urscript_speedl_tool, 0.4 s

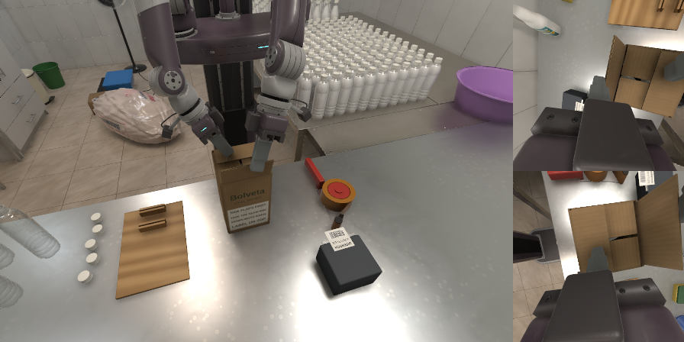R -82 432 509, 50 87 -1, 28 -17 -94, 0. L -2 390 406, -25 89 -39, -27 32 91, 0. Base. Camera 690, -1 71 71, 100 1 0

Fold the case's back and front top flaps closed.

speedl(in_tool([0.000, -0.001, -0.001, 0.00, 0.00, 0.00]), a=5) # right
rq_move(254) # right
speedl(in_tool([0.006, 0.121, -0.019, 0.00, 0.00, 0.00]), a=5) # left
rq_move(255) # left
set_base([0.000, 0.000, 0.000])
